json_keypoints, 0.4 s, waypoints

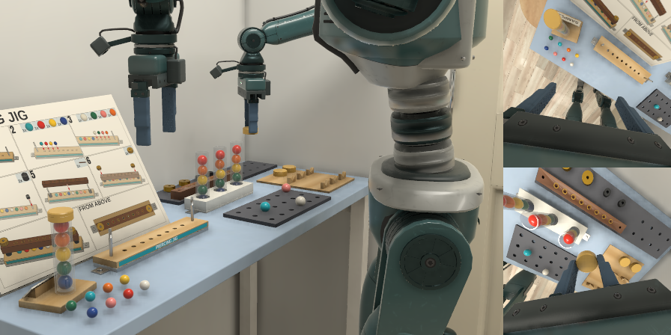R 364 -459 162, 0 0 -100, 39 -92 0, 37. L 398 122 250, 0 0 -100, 0 -100 0, 110. Base. Camera 48 1101 431, 19 -95 -23, -98 -20 0
{"right": {"points": [363.7, -458.5, 282.4, 352.8, -432.5, 162.4, 374.9, -484.8, 162.5]}, "left": {"points": [398.4, 121.9, 369.8, 398.5, 57.0, 249.8, 398.4, 187.0, 249.9]}, "base": [0.0, 0.0, 0.000]}

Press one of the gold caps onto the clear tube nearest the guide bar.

{"right": {"points": [427.1, -310.8, 305.3, 418.0, -289.6, 185.3, 435.9, -331.9, 185.2]}, "left": {"points": [398.5, 122.0, 369.8, 398.7, 57.0, 249.8, 398.5, 187.0, 249.8]}, "base": [-0.1, -0.1, 0.000]}
